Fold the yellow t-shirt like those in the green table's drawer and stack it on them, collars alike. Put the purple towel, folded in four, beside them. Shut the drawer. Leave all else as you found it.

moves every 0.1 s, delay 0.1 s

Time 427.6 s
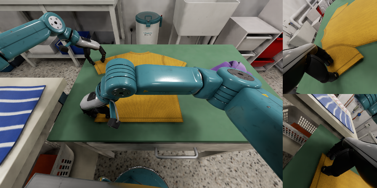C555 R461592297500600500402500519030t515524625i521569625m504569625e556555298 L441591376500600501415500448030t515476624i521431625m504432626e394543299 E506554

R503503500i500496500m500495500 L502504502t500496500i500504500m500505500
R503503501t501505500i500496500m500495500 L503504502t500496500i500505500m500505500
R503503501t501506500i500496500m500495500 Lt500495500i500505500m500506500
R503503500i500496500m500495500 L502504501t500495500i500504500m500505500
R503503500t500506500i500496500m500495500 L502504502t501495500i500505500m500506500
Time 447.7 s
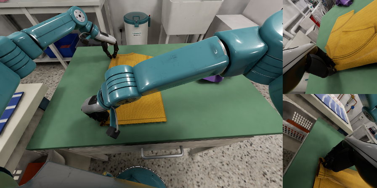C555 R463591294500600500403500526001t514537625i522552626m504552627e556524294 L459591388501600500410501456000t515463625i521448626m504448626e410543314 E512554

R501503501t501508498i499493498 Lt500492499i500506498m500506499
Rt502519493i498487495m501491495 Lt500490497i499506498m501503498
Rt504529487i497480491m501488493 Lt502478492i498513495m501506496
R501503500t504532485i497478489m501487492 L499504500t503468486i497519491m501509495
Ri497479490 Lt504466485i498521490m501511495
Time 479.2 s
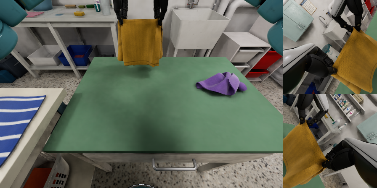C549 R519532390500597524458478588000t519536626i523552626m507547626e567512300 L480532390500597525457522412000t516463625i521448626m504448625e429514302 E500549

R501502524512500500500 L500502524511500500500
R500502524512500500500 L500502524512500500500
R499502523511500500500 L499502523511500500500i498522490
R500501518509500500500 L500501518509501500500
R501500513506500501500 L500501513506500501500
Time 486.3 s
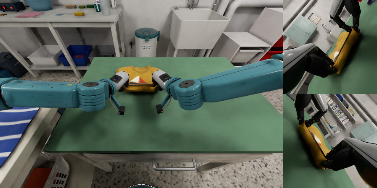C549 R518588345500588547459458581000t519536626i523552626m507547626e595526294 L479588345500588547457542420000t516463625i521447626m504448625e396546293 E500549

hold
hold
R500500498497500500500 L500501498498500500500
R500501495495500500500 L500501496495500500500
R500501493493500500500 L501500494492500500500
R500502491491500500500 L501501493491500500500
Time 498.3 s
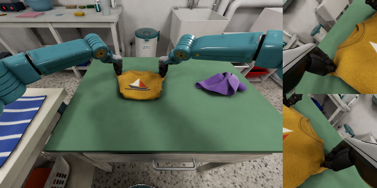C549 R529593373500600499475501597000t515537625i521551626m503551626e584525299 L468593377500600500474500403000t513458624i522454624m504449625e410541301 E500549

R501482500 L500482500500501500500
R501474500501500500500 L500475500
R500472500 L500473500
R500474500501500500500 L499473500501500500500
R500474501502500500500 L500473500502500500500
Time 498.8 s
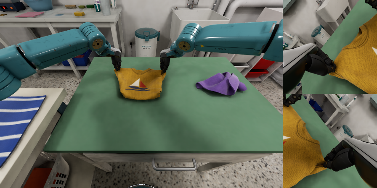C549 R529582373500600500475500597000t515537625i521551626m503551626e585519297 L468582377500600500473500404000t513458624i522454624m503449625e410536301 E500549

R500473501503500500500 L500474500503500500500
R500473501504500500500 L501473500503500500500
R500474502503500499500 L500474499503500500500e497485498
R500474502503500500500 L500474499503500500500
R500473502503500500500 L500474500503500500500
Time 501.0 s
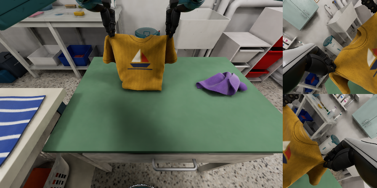C549 R529541375500599517475483595000t515537625i521551626m503551626e586503291 L468541376500599517473516405000t513457624i522454624m503449625e409519298 E500549

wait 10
R500497499e501499500 L500497500e501499500
R500490499e501498500 L500490499501500500500e503501500
R500481498501500500500e499493499 L500482498e506499499
R500476498e497488497 L500476498e509493498
R500473499e495485497 L501473499e511489498
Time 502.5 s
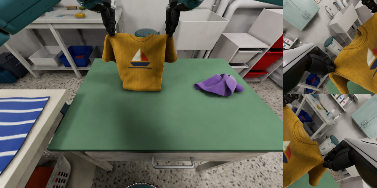C549 R529540378501598518475483595000t515537625i521551626m503551626e585507294 L468540379500598518473517405000t513457624i522454624m503449625e412524301 E500549

R500475500e495486497 L500474500e511488498
R500480500e495487497 L500480500e509488497
R500481500e495486497 L500482500501500500500e508487496
R500479500e495484497 L500479500e509485496
R500478500e494482496 L500478500e510483496
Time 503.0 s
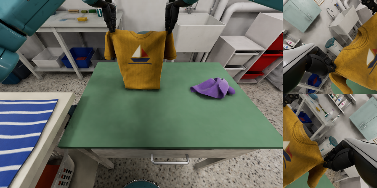C549 R530539383501598518475483595000t515537625i521551626m503551626e582510297 L468539384500598518473518405000t513457624i522454624m503449625e417528305 E500549

R499479501e494482496 L501479501e511482496
R500479501e493482497 L500479501e512482496
R500479501e494483497 L500479501e512483496
R500482501e494484497 L500482501500500500500e511485496
R500488501e495486498 L500488501e510488497
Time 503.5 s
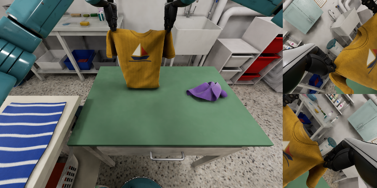C549 R529541389501598518475483595000t515537625i521551626m503551626e579514301 L469541390500598518473517405000t513457624i522454624m503449625e423532308 E500549

R500495502 L500495501e509498500
L500500501500500500500
hold
R500498500500500500500
hold
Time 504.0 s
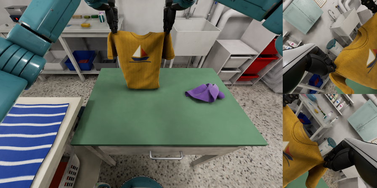C549 R530543391501598518475483595000t515537625i521551626m503551626e578515302 L469543392500598518473517405000t513457624i522454624m503449625e425535308 E500549

hold
hold
hold
hold
hold
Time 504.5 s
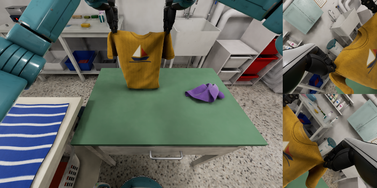C549 R530543391501598518475483595000t515537625i521551626m503551626e578515302 L469543392500598518473517405000t513457624i522454624m503449625e425535309 E500549

hold
hold
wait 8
R500493502503500500500 L500492503502500500500
R501485505506500500500 L499485505506500500500
R502477507509500500500 L499478507509500500500
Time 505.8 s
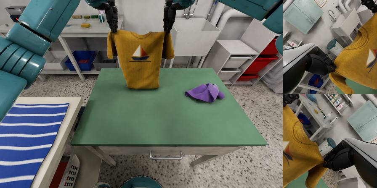C549 R530541391501598520475480595000t515537625i521551626m503551626e578514301 L469540392500598520473519406000t513457624i522454624m503449625e425533308 E500549

R501473509511500500500 L499474509511500500500
R501472510512500500500 L500472510512500500500
R501473510512500500500 L499472510513500500500
R501473512513500500500 L499473511513500500500
R501475514514500501500 L499475514513500500500
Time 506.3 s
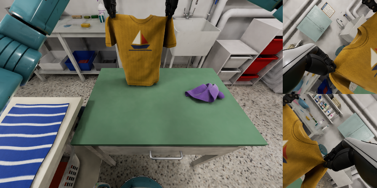C549 R530526397501592540475461589000t515537625i521551626m503551626e578510300 L468526398501592540473539412000t513457624i522454624m503449625e425530308 E500549

R501479518513500501500 L500480519513500500500
R502483522513500500500 L500483522513500500500
R500488526512500500500 L499488525513500500500
R500493527512500500500 L499492526512500500500
R500496521510500500500 L499496521510500500500
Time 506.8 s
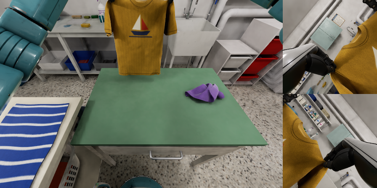C549 R531516410500580560475442577000t514537625i521551626m503551626e572512302 L468516410501580560473558423000t513457624i522454624m503449625e430528309 E500549

R501497514507500500500 L500497514507500501500
R501498507
Rt504530486 L500499502
hold
hold
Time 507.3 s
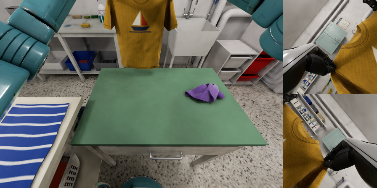C549 R531515415501574567475435572000t515539625i521550626m504547625e570514303 L468515416500575566472564428000t513457624i522454624m503449625e433527309 E500549

hold
E500499
E500486
E500464
E500446
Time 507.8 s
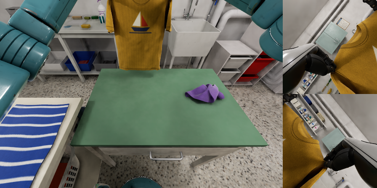C547 R531516415501574567475435572000t515539625i521550626m504547625e570514303 L468515416500575567472564428000t513457624i522454624m503449625e432528308 E500547

E500446
E500464
hold
hold
hold
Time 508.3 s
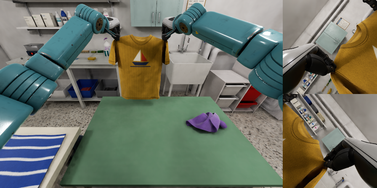C535 R531519412501574567475435572000t515539625i521550626m504547625e570518300 L468519413500575566472564428000t513457624i522454624m503449625e433532306 E500535

hold
hold
hold
hold
hold
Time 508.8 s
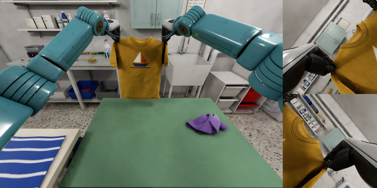C535 R531519412501574567475435572000t515539625i521550626m504547625e570518300 L468519413500575566472564428000t513457624i522454624m503449625e433532306 E500534

hold
hold
hold
hold
hold
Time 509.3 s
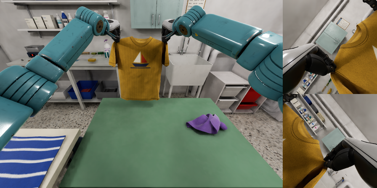C535 R531519412501574567475435572000t515539625i521550626m504547625e570518300 L468519413500575566472564428000t513457624i522454624m503449625e433532306 E500534

hold
hold
hold
hold
hold
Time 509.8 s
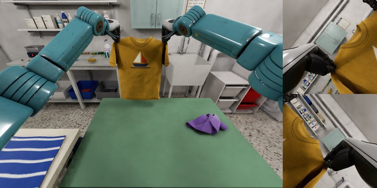C535 R531519412501574567475435572000t515539625i521550626m504547625e570518300 L468519413500575566472564428000t513457624i522454624m503449625e433532306 E500534

hold
hold
R500506498499500500500 L500506498499500499500
R500512497498500500500 L500512497
R500518496497500500500 L500519496498499500500
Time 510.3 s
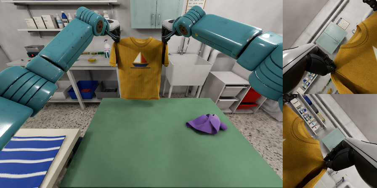C535 R532521412501575566475436573000t515539625i521550626m504547625e571519300 L468521413501575566473564428000t513457624i522454624m503449625e431534306 E500534

R500522494497500500500 L500522494497499500500
R500523492496500500500 L500523491496500499500
R499522489495500500500 L500522489495500499500
R500519486494500500500 L499519486494500500500e487510498
R500518484493500500500 L500517484493500500500e488507498
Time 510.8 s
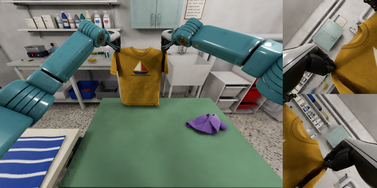C535 R531533407501580561475442577000t515539625i521550626m504547625e578521299 L468533408501579561474559424000t513457624i522454624m503449625e425542306 E500534

R500516482493500500500 L500516482492500500500
R500516481492500500500 L500516482492500500500
R500516482492500500500 L501516482493501500500
R500516483493500499500 L500516483493501500500
R500518484494500500500 L500518484493500500500
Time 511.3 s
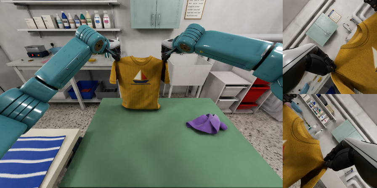C535 R531542397501587550475452584000t515539624i521550626m504547625e584522297 L468542398501587550473548417000t513457624i522454624m503449625e419547304 E500534

R500519485494500500500 L500519485494500500500
R501519485494500500500 L500519485494500500500
R500519485494499500500 L500519485494500500500
R500520485494500500500 L500519486494500500500
R500519486494500500500 L500518487494500500500
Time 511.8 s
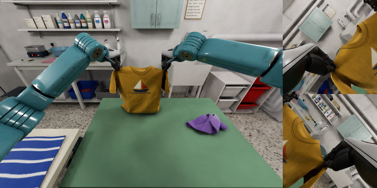C535 R531552388501592540475461589000t515539624i521550626m504547625e589524296 L468552389501592540473539412000t513457624i522454624m503449625e416553303 E500534

R500514489495500500500 L500515489495500500500
R500509493496500500500 L500510492497500500500
R500505497
R500502499
hold
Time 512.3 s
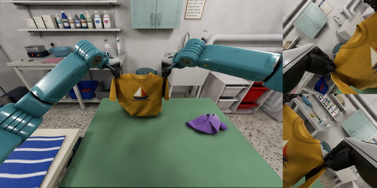C535 R531558384501594534475467591000t515540624i522550626m504547625e591525295 L468558385501594535473534410000t513457624i522454624m503449625e414555302 E500534

hold
hold
hold
R499499500
hold
